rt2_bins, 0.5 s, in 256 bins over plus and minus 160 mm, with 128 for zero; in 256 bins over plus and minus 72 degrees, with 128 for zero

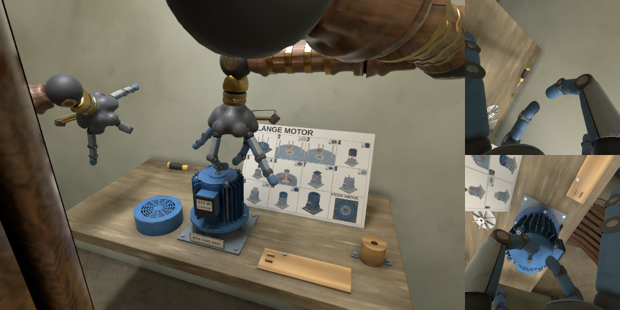R 524 -34 229, 0 9 -100, -94 34 3, 24, tips 0 -22 163, 144 0 160, 0 21 163, -144 0 159. L 581 409 289, 78 26 -57, -6 94 34, 24, tips 0 22 163, 144 0 160, 0 -22 163, -146 0 157. Base. Camera -138 -316 569, 85 35 -39, 37 -93 -2

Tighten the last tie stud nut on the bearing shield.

0 109 127 133 118 121 223 224 128 128 128 128 128 128 128 128 128 128 128 128 128 128 128 128 128 128 223 128 128 128 128 128 128 128 128 128 128 128 128 128 128 128
